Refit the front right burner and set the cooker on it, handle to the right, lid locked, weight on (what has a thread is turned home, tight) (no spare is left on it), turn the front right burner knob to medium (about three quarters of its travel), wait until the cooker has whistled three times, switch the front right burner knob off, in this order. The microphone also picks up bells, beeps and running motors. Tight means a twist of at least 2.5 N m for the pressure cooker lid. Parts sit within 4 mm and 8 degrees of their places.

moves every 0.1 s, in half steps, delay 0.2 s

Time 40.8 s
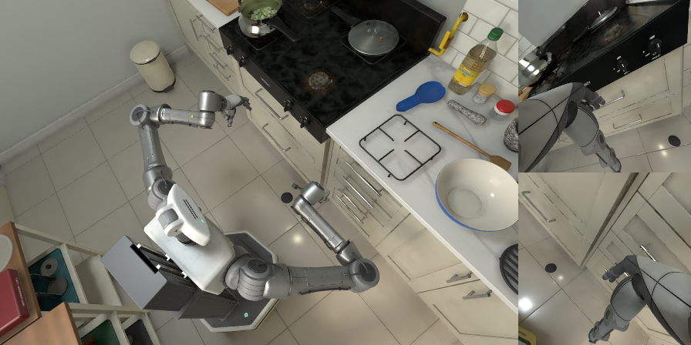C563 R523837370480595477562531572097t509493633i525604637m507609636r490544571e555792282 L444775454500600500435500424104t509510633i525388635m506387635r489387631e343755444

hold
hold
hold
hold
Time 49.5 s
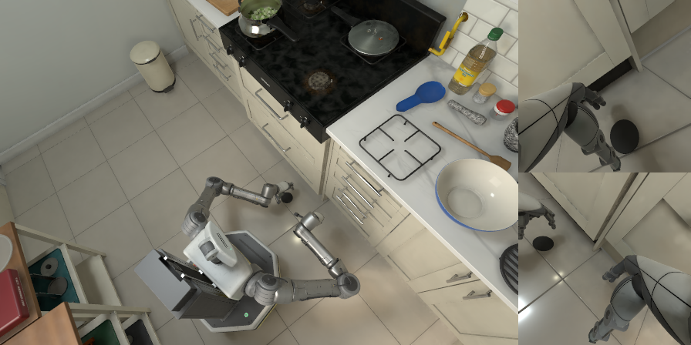C563 R523930370480595477562531572097t509493633i525604637m507609636r490544571e555885282 L488974436501600501423501436100t509507634i525392636m506391635r489457571e379914428

hold
hold
hold
hold
hold
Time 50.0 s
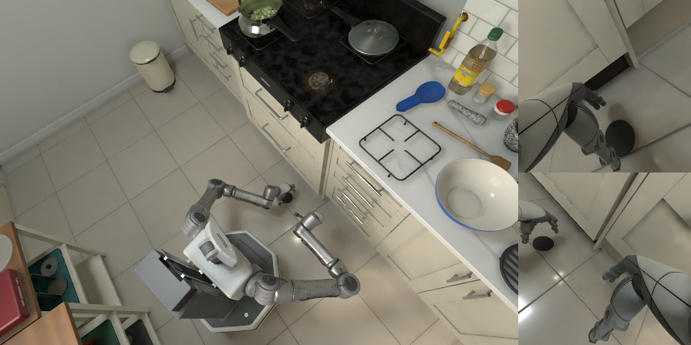C563 R523930370480595477562531572097t509493633i525604637m507609636r490544571e555885282 L488975436501600501423502437100t509507634i525392636m506391635r489457571e380915427

hold
L500496500
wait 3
R498498505504504509500t500497500i500507498m500503500 L498516501
R497498512506510519500t499496500i500508498 L499532503e503508492
R494498516510514526500 L499540503
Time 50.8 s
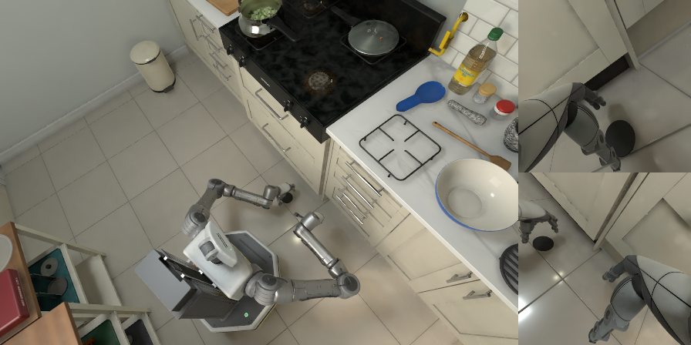C563 R523930370479595477562531572097t509493633i525605637m507609636r490544571e555886281 L488975436501600501423502437100t509507634i525392636m506391635r489457571e379915427

R493498519511516530500 L499538503
R493500519511516530500 L498540501
R492500521511516530500 L498538501
R492500521511516530500 L498532501
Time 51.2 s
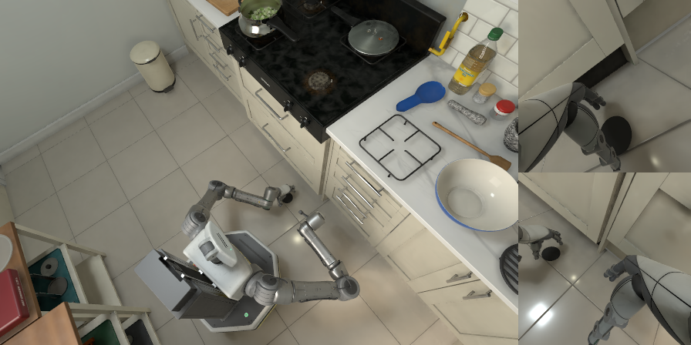C563 R521930374458590487562539568104t509490633i525612635m507612636r490544571e554889278 L488984436501600501423501437100t509507634i525392636m506391635r489457571e380918424

R493500519512518532500 L499524503
R491498519512518532500 L500516500
R492500521511516530500 L500512500
R491500519511516530500
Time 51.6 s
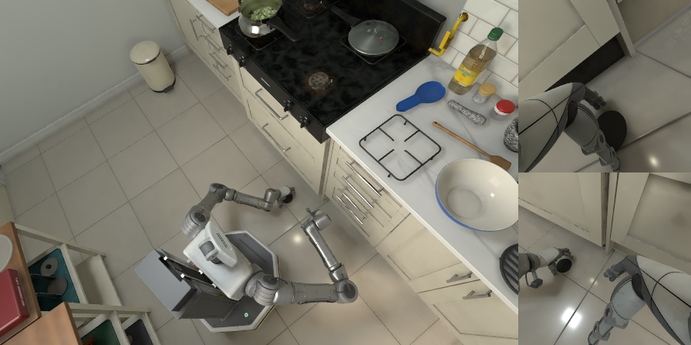C563 R518930379437578500560548564104t509490633i525612635m507612636r490544571e551894275 L488990437501600501423501437100t509507634i525392636m506391635r489457571e381921422

R491500519512516532500
R491502519512516532500
R491502519511518530500
R488502518511518530500
